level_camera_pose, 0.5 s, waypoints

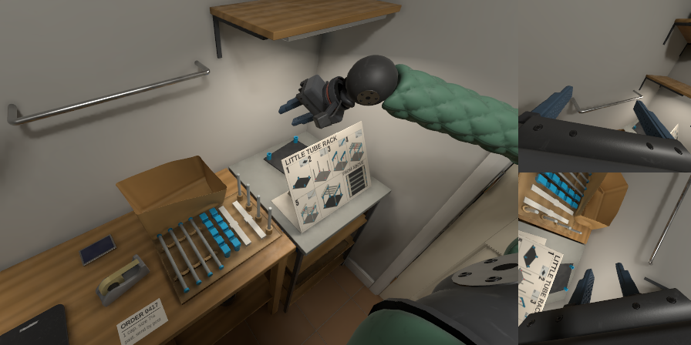R 80 328 534, -62 63 46, -72 -70 0, 40. L -516 131 317, 3 7 100, 100 -6 -3, 110. Base. Head -22 45. Camera 810, 0 71 71, 100 0 0
R520582383438563546428430500040 L371533329503507600600494497110 B500500500 E500500

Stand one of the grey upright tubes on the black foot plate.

R518601378444577529443438554040 E501500
